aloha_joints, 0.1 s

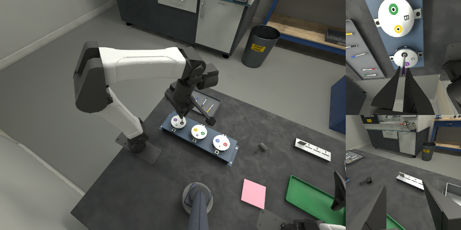R joints -65 3 143 61 18 54, 283 -368 128, 80 53 -27, 58 -81 14, 75. L joints 38 -14 118 81 104 105, 220 178 112, 10 24 -97, -92 39 0, 14. Camera -99 36 633, 48 28 -83, 51 -86 0
[0.658, -0.248, 2.056, 1.405, 1.822, 1.838, 0.19, -1.131, 0.060, 2.493, 1.056, 0.309, 0.939, 1.00]

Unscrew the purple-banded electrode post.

[0.658, -0.249, 2.057, 1.404, 1.824, 1.831, 0.25, -1.131, 0.060, 2.493, 1.056, 0.309, 0.939, 1.00]
